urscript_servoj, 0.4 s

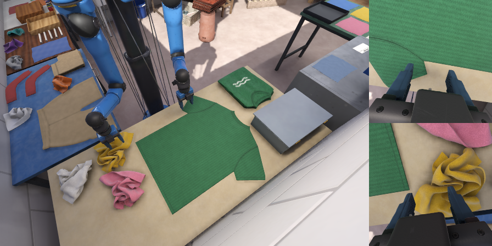R joints 32 -2 117 3 -110 -31, 381 -388 946, 11 0 -99, 1 -100 0, 64. L joints -24 -8 122 -2 -109 24, 372 94 943, 11 -1 -99, 1 -100 1, 64. Torso joints 767. Base. Camera 948 -224 1792, -47 23 -85, 53 85 -6
servoj([0.5551, -0.0386, 2.0476, 0.0590, -1.9161, -0.5429]) # right
rq_move(81) # right
servoj([-0.4224, -0.1316, 2.1331, -0.0417, -1.8969, 0.4166]) # left
rq_move(81) # left
set_torso([0.767])
set_base([0.000, 0.000, 0.0000])

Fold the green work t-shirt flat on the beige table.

servoj([0.4115, -0.1458, 2.1006, 0.0314, -1.8906, -0.4091]) # right
rq_move(103) # right
servoj([-0.3302, -0.3378, 2.2529, -0.0258, -1.8420, 0.3316]) # left
rq_move(103) # left
set_base([0.000, 0.000, -0.0001])
